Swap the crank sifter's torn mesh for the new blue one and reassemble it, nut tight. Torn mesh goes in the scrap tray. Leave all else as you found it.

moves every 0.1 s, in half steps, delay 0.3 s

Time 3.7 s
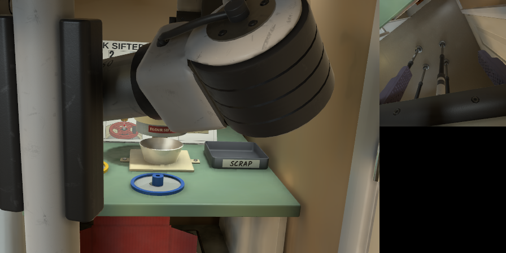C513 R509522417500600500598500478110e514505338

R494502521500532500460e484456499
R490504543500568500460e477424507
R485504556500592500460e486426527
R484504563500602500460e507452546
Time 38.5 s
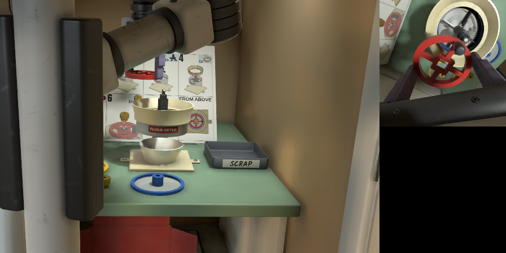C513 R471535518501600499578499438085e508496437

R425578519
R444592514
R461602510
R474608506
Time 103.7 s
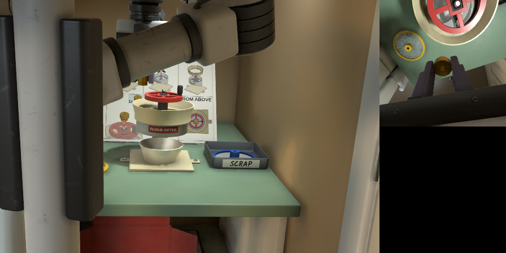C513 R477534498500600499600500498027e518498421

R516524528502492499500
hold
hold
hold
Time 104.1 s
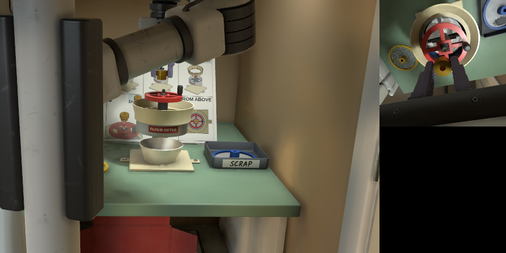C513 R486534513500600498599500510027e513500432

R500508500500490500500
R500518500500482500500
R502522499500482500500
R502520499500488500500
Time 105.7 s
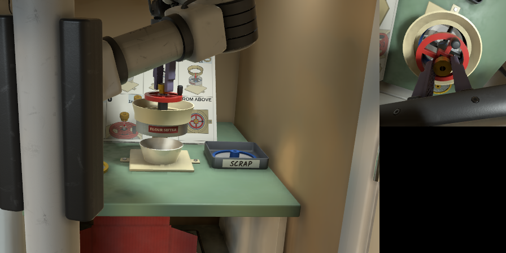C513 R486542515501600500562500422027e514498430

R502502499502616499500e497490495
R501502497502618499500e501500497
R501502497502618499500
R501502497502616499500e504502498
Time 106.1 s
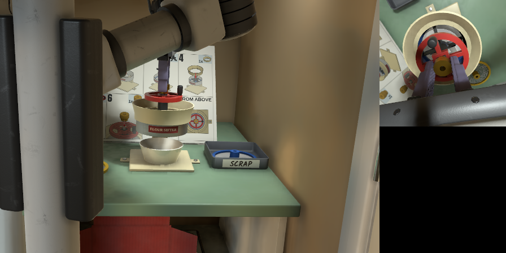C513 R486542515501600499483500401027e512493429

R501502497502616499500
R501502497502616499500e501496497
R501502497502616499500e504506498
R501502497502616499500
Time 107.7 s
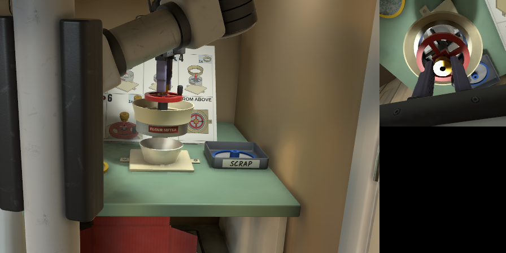C513 R486542515501600499537500593027e512493429

hold
hold
R500502500502500499510
hold
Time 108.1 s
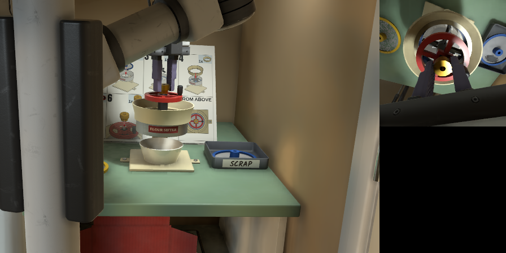C513 R486542515501600499578500563027e511490429

hold
hold
hold
hold
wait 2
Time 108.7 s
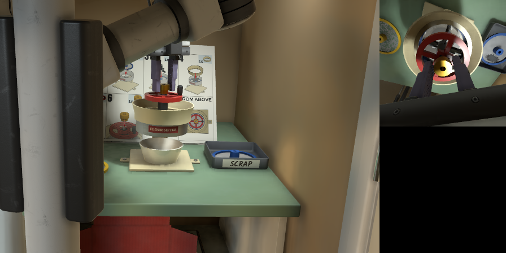C513 R486542515501600499578500562037e511490429

R500498500500452500500
R500498500498406501500
R500500500498388501500
R500502500498388501500
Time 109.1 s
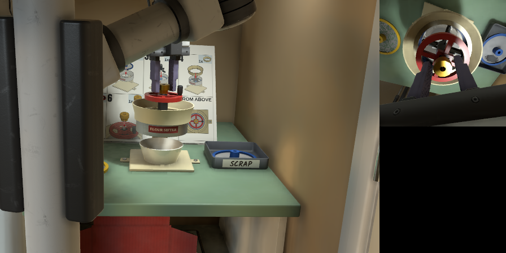C513 R486542515501600500576499565037e511490428

R498500501500386500500
R500500500500386500500
R500500500499386498500
R500500500497386499500
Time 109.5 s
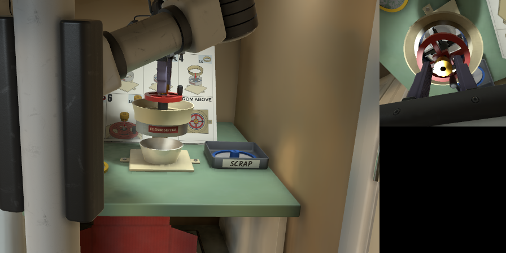C513 R486542515500600499506500600037e513495429

R498500501498386501500e504526509
R500502500498386501500
R500500500500386500500
R500500500500386500500
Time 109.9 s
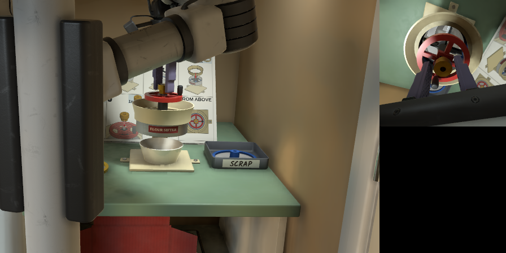C513 R486542515501600499430501572037e514499430

R500500500500386500500e501502502
R500500500498386501500e499492498
R500498500497386499500
R500500500500386500500
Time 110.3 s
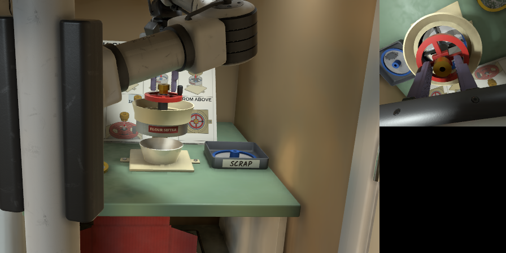C513 R486542515501600500400501497037e515503431

R500502500500386500500e500500500
R502500499498386501500e498490496
R500498500497386499500
R500500500498388501500
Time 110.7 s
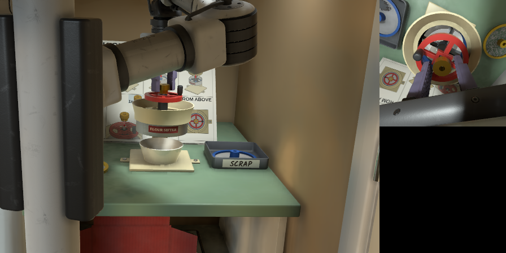C513 R486542515501600500435500424037e515504432

R500500500498386501500e500500500
R500500500500386500500e500490496
R500498500500386500500
R500500500498386501500
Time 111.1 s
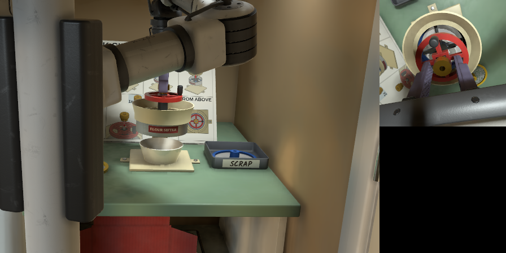C513 R486542515501600499512499401037e515504432

R501502502497386499500e500508504
R500500500499386498500e498488496
R500498500500386500500
R500500500498394501500
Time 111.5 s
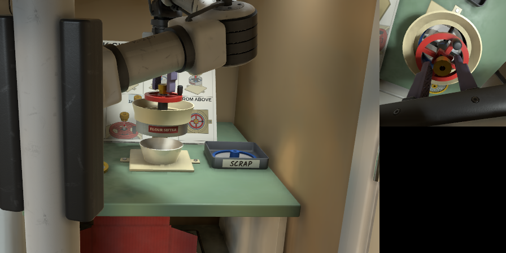C513 R486542515500600500581499442037e515504432

R500502500498432501500
hold
hold
R500500500500500500463
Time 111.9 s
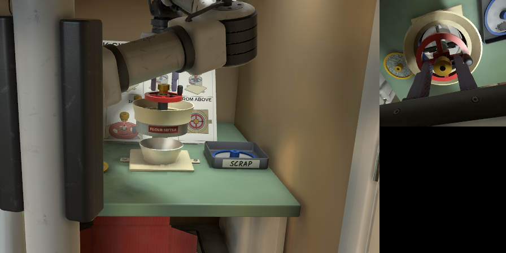C513 R486542515501600500599499515037e515504432

hold
hold
hold
hold
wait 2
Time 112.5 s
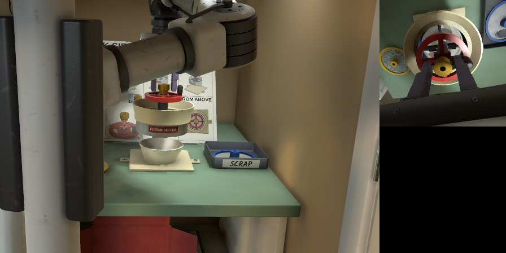C513 R486542515501600500598500520036e515505432

hold
R500500500500546500500
R500500500502592499500
R500500500502614499500
R500500500502616499500e495472494
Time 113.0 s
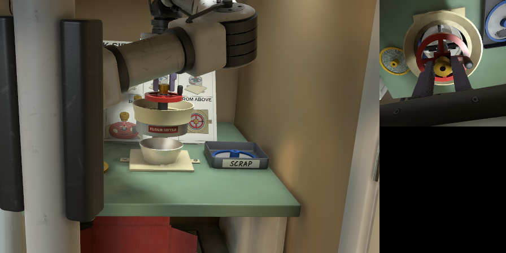C513 R486542515501600500599500517027e515505432

R500500500502616499500
R500500500502614499500
R500500500502614499500
R500500500502614499500
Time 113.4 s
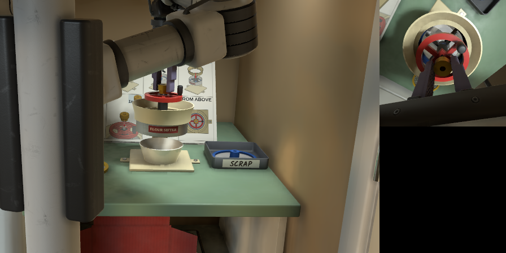C513 R486542515501600500580499440027e514501431

R500500500502616499500
R502500499502616499500
R502500499502614499500e497488495
R502500499502614499500e501498497
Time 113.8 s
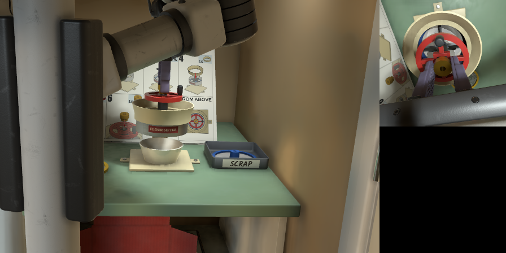C513 R486542515501600499509499400027e513496430

R500500500504616498500
R500500500504616498500e501496497
R500500500502614499500e502504499
R502500499501614497500
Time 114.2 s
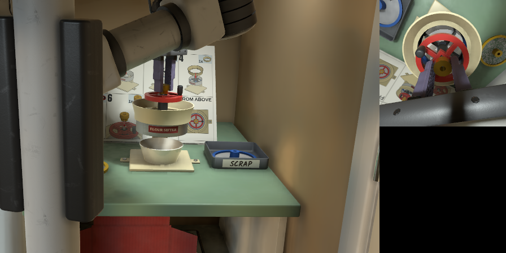C513 R486542515500600499432499426027e512494429

R502500499501614497500e502502499
R502500499501616497500
R500500500501616497500e499496498
R500500500501616497500e502506499
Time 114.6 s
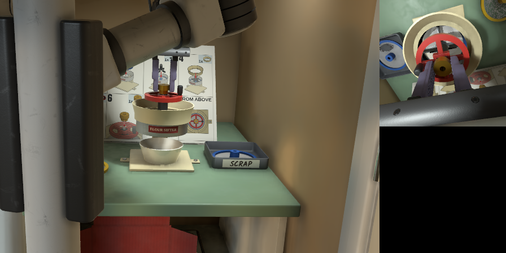C513 R486542515500600499400500501027e512493429

R500500500501614497500
R500500500502614499500e500500500
R500500500502614499500e502504499
R500500500502616499500
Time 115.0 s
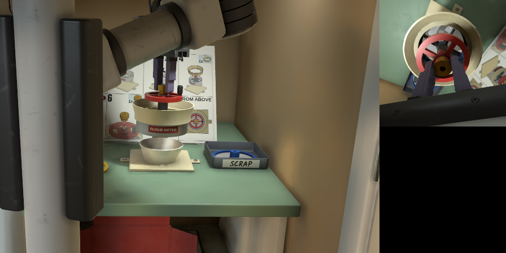C513 R486542515500600500434500575027e512493429

R500500500502616499500e499498498
R500500500502616499500e502504499
R500500500502614499500
R500500500502606499510
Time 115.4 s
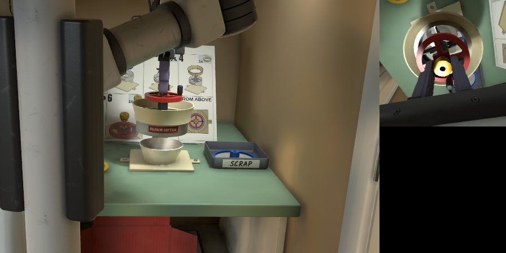C513 R486542515501600500511500599027e512493429

R500500500502568499500
R500500500502528499500
hold
hold
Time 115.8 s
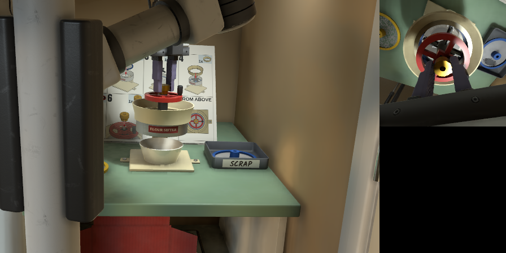C513 R486542515500600499578500563027e511491429

hold
R500500500500452500500
R500500500500406500500
R500500500500386500500
R500500500497386499500e508528507
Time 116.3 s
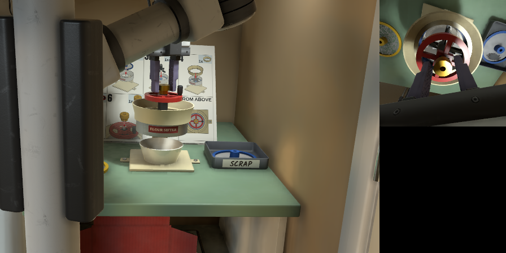C513 R486542515501600500581500559037e511490428

R500500500497386499500
R500500500498386501500
R500500500500386500500
R500500500500384500500
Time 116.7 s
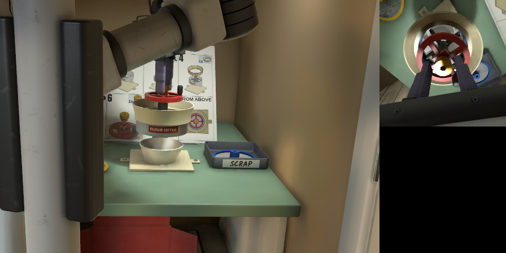C513 R486542515501600500520500598037e513495429

R500500500500384500500
R500500500498386501500
R500500500497386499500
R500500500499386498500
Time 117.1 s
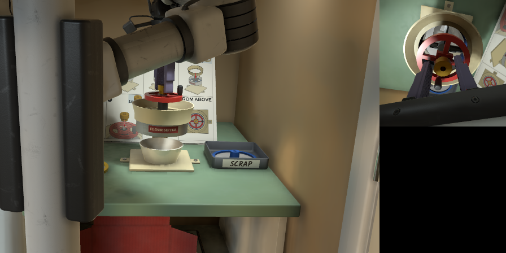C513 R486542515501600500441501581037e514500430

R500500500500384500500e502502499
R500500500498384501500
R500500500498386501500
R500502500498386501500
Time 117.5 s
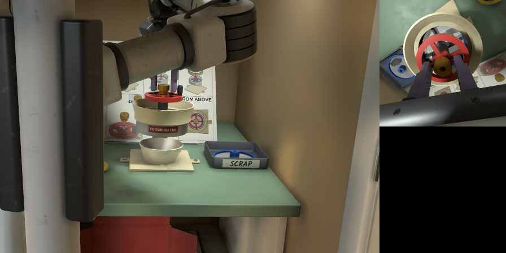C513 R486542515501600500401501510037e515503432

R500502500500386500500e498488496
R500500500500386500500
R500498500500386500500
R500500500498384501500
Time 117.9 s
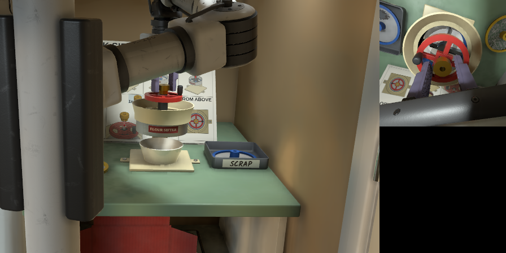C513 R486542515501600499426500433037e515505432

R500500500497384499500e497490499
R500500500497386499500
R500498500500386500500e500498500
R500502500498384501500
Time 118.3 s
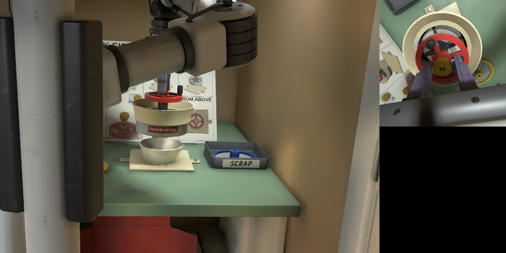C513 R486542515500600500500500400037e515505432

R500500500498384501500e499492498
R500500500498386501500
R500498500500386500500
R500502500500392500500
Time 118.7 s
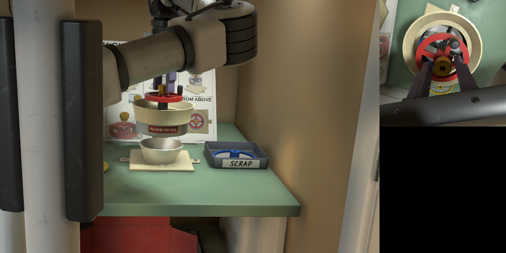C513 R486542515501600500574499433037e515504432

R500500500499432498500
R500500500499474498500
hold
R500500500500500500463
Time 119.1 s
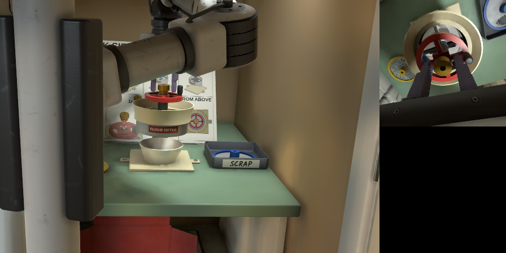C513 R486542515500600500600500508037e515505432

R500500500
hold
hold
hold
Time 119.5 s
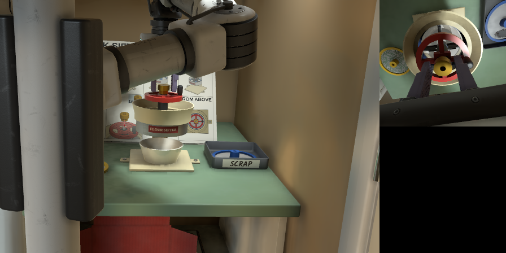C513 R486542515501600500598499520037e515505432

hold
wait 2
R500500500500546500500e498488496
R500500500501594502500
R500500500503614501500
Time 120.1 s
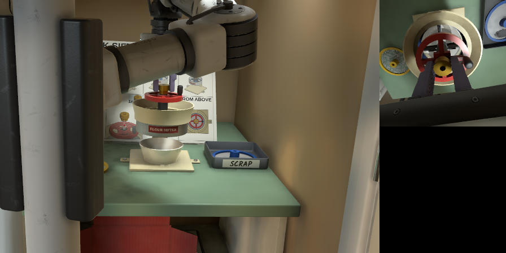C513 R486542515501600500598499520027e515505432

R500500500502614499500
R500500500502614499500
R500500500503616501500
R500500500503616501500
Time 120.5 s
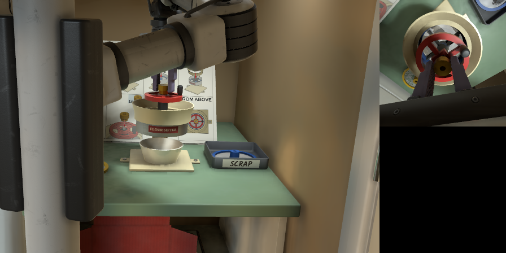C513 R486542515501600500591499458027e515502431

R500500500502614499500
R500500500502614499500e494474492
R502500499502616499500
R502500499502616499500
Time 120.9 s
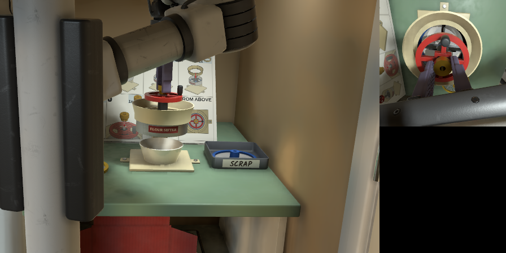C513 R486542515501600499529499404027e514499430

R502500499502614499500e499492494
R502500499504614498500
R502500499504616498500e500494496
R502500499502616499500e504508500
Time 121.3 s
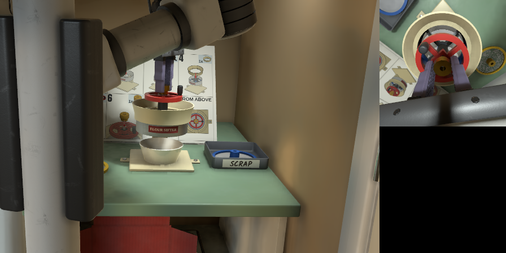C513 R486542515500600499449499414027e512494429

R502500499501614497500
R502500499501614497500e500502500
R501500497502616499500e502504499
R501500497501616497500
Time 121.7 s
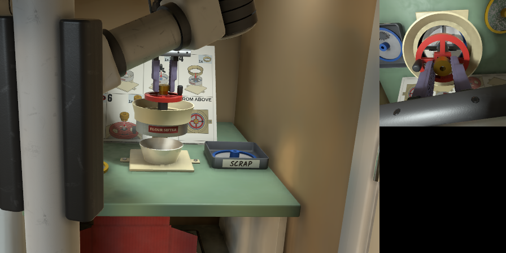C513 R486542515500600499402500481027e512493429

R499500498501614497500e500498500
R499500498502614499500e503504501
R499500498500614500500
R499500498500616500500e500502500
